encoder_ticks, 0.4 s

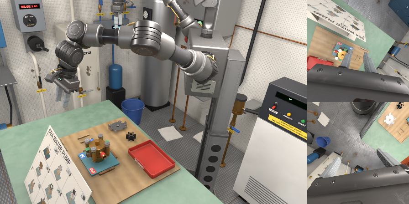R joints 142 8 -141 65 -84 62 126, 572 -242 543, 0 0 -100, 0 100 0, 110. L joints 131 38 -144 67 -64 32 -6, 638 505 403, 25 2 -97, 82 -53 20, 34. Torso joints 887. Base. Camera 235 1295 909, 4 -86 -51, -99 -9 7
3658,2136,442,2787,1094,2749,3480,110,3540,2484,408,2809,1323,2409,1984,34,887,0,0,2048

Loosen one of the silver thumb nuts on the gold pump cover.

3659,2139,444,2789,1093,2747,3481,110,3421,2551,506,2677,1337,2333,1414,34,887,0,0,2048
